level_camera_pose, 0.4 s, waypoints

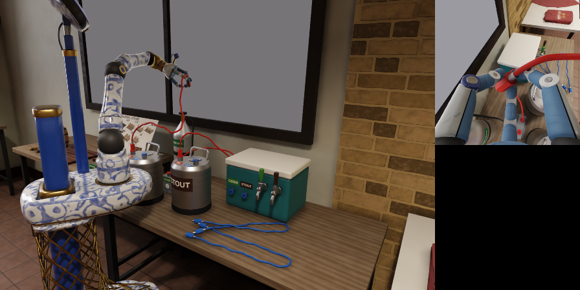R -160 103 1700, 87 47 -17, -43 52 -73, 21, tips 0 -13 148, 16 12 147, -15 18 147. Base. Camera 752, 0 26 96, 100 -1 0
R460526675587547483457552427021t500500500i500500500m500500500 B500500500

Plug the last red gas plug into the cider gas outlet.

R450524702591541510481561423006t500533477i495478492m505474492 B501500500
